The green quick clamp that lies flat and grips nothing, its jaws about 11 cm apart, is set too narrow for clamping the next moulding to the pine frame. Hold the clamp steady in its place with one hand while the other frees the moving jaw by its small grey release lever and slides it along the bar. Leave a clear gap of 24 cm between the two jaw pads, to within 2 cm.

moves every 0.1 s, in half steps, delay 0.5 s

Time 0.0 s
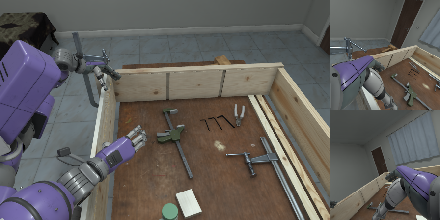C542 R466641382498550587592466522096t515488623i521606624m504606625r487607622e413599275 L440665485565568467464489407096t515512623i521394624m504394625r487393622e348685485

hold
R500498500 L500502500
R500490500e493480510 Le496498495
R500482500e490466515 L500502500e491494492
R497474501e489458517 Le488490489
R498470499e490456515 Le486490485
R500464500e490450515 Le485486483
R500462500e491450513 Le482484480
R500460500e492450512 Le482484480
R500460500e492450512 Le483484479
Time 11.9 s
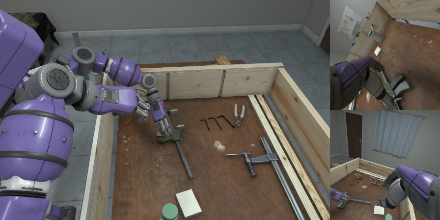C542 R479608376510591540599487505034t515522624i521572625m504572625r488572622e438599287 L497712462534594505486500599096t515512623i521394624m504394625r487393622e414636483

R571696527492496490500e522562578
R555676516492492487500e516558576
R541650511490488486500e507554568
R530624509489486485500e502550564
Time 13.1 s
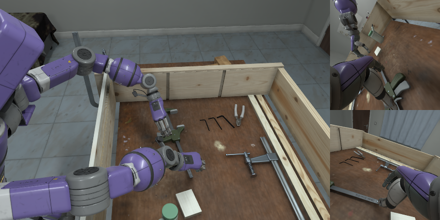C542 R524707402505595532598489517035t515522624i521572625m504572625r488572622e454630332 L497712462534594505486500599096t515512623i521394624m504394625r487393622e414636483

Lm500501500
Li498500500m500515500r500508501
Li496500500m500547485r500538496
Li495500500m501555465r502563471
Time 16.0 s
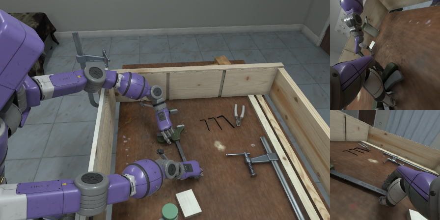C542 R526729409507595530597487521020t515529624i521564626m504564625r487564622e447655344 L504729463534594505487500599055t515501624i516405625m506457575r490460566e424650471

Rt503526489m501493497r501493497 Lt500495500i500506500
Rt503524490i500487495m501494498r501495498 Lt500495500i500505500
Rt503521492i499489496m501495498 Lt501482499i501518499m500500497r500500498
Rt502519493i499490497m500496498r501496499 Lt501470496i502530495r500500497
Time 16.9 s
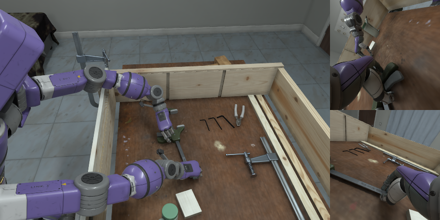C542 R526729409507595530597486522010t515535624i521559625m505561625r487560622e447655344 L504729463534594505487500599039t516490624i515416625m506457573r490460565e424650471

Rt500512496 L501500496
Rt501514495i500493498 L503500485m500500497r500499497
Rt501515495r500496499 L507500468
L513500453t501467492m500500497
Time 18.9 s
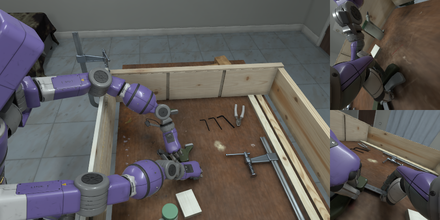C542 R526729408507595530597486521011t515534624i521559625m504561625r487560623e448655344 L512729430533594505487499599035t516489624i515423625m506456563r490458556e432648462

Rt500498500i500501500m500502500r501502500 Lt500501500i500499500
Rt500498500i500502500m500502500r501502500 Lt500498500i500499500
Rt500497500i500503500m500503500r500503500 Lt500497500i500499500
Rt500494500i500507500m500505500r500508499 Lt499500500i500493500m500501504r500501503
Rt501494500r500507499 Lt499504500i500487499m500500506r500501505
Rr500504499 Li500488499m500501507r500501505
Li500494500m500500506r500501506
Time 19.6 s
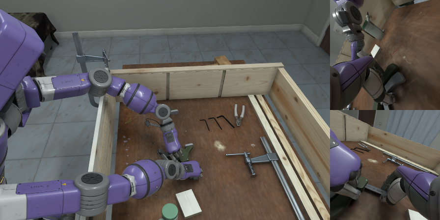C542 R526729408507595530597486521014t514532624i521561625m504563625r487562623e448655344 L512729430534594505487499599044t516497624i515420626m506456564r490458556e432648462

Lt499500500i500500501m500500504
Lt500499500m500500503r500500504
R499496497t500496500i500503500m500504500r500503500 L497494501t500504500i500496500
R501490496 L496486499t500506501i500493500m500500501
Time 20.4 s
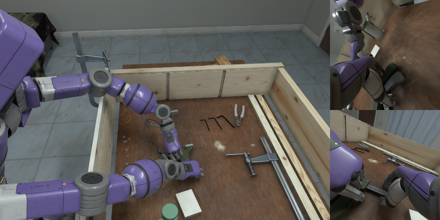C542 R526729409507595530597487521028t515525624i521568625m504568625r487569622e447655344 L512729430534594505487500599054t515501624i515406626m506457573r490460565e433648462

R518438488t500482500i500517500m500517500r500517500 L477422516e475436536
R521442490t500482500i500517500m500517500r500517500 L478422521e473444532
R523450491t500485499i500512499m500516500r500514500 L484432523
R521462495i500507499 L488446521
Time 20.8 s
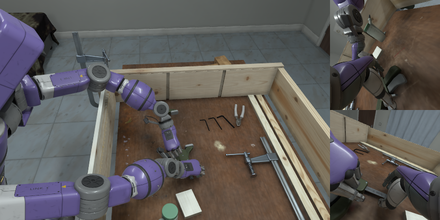C542 R526724407507595530597486521041t515519624i521575625m504575625r487575622e449652340 L511723430534594505487500599065t515507624i515399625m506457574r490460566e431643465

R515476496t500496499i500503499r500506500 L493468514
R506490499
hold
L500500500
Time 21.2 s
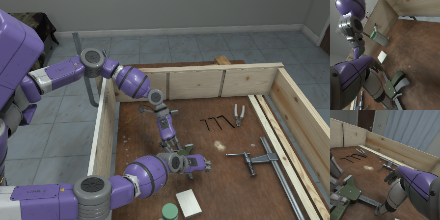C542 R529713405507595530597486521085t515497624i521597626m504596625r487596622e452646335 L506708433534594505487500599069t515512623i515399625m506457574r490460566e426631473

hold
hold
hold
hold
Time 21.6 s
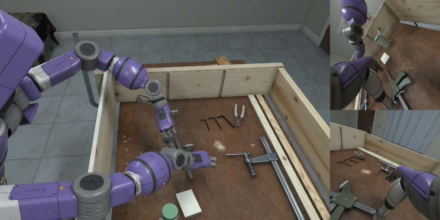C542 R532707404506595530597487521096t515488623i521605625m504606625r487607622e452643335 L504700437534594505487500599069t515512623i515399625m506457574r490460566e423626476

hold
hold
hold
hold
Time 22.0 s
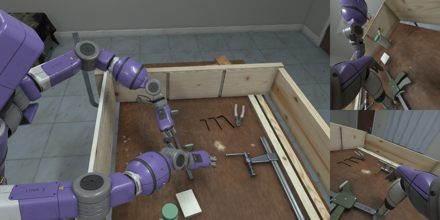C542 R532707404507595530597487521096t515488623i522605624m504606625r487607622e452643335 L504700437534594505487500599069t515512623i515399625m506457574r490460566e423626476

hold
hold
hold
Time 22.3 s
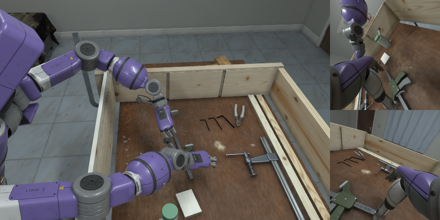C542 R532707404507595530597487521096t515488623i522605624m504606625r487607622e452643335 L504700437534594505487500599069t515512623i515399625m506457574r490460566e423626476

hold
hold
hold
hold
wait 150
done
